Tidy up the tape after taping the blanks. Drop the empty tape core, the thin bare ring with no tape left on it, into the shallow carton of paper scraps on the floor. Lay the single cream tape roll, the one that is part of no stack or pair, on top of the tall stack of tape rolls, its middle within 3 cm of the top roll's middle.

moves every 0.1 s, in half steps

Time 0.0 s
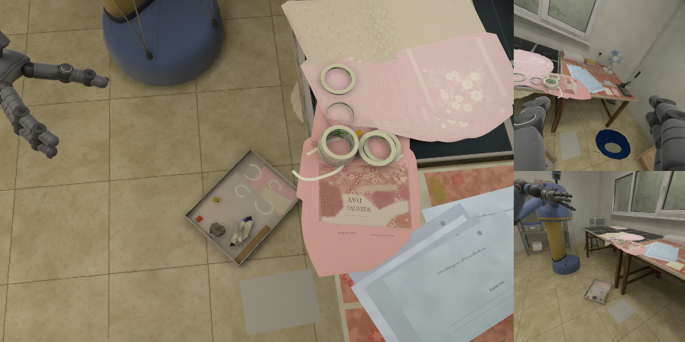C570 R420686349588529463474463410152t500408677i515590678m485590678e286719451

R500496504
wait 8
R502498504t500501500i500499500m500499500
R517506511502502500500t500509500i500491500m500491500
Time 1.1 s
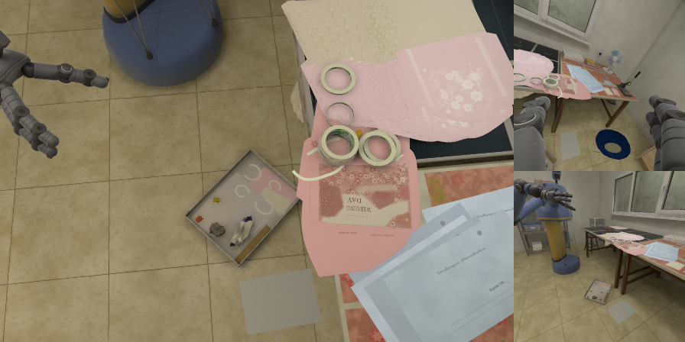C570 R420686349588529463474463410152t500408677i515590678m485590678e286719451

R535516522504506502500t500512500i500488500m500488500
R554526533506508502500t500511499i500489499m500489499
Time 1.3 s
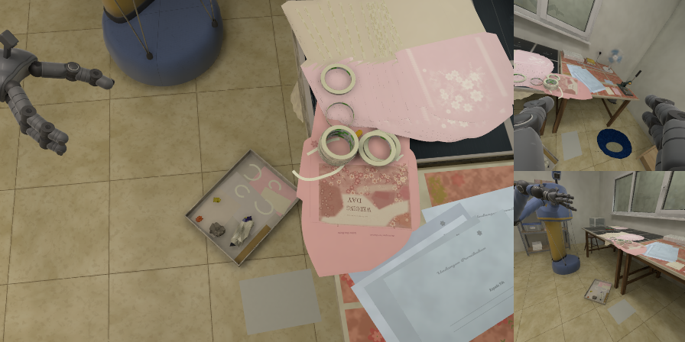C570 R422688350588529463474465410148t500414677i515584679m485584679e287720451

R570534540508510502500t500508499i500490499m500490499
R579540544510510501500t500506500i500489500m500489500
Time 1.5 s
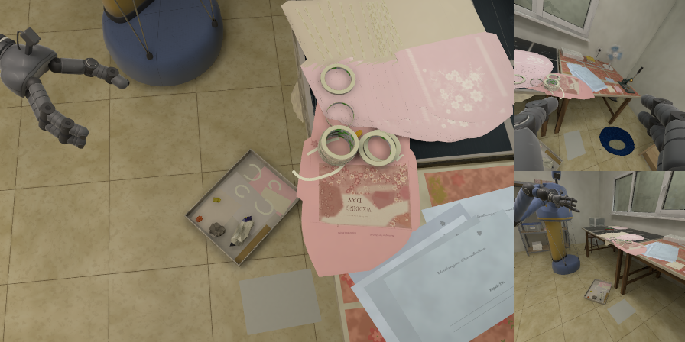C570 R431693354586532460470467410130t500422677i515575678m485575678e288721451

R583544545510510503500t500506500i500488500m500488500e515500485
R585544547510512503500t500506500i500488500m500488500e517494479
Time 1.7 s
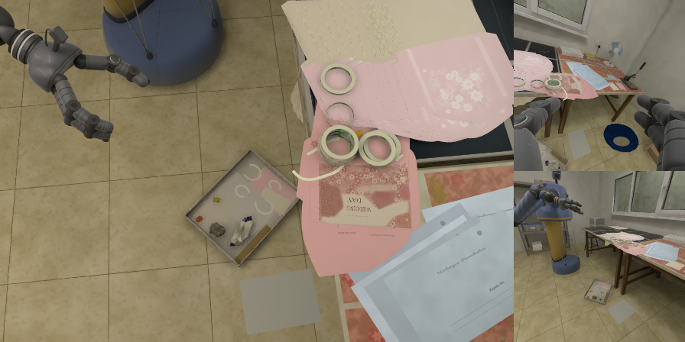C570 R440698359584534458467471410119t500426677i515568678m485568678e290721449

R585542547510512501500t500507500i500488500m500488500
R585542547512510501500t500508500i500488500m500488500
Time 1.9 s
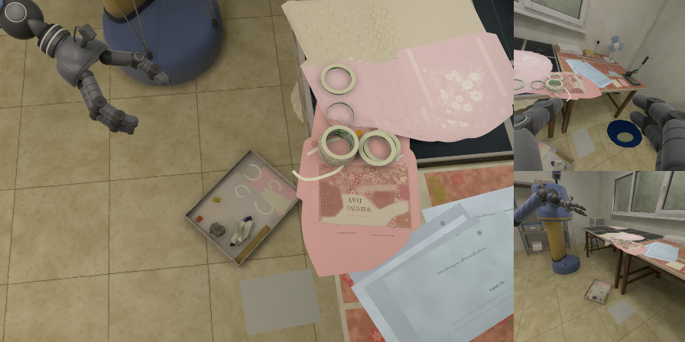C570 R449703363581537455463474411108t500430677i515561678m485561678e293720446

R585544547512510503500t500509500i500488500m500488500
R585544545510512503500t500509500i500488498m500488498
